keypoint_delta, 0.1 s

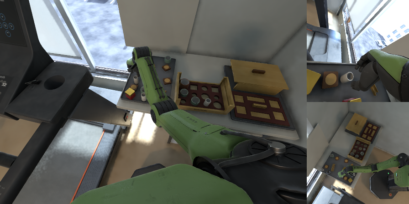R -108 555 573, 12 99 10, -66 1 75, 37, tips 15 20 124, 24 72 125, 6 73 125, -10 40 66. Base. Camera 650, 0 84 54, 100 0 0

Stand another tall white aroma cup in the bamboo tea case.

R494511501502501499496500505t500500500i500501500m500500500r500500500 B500500500
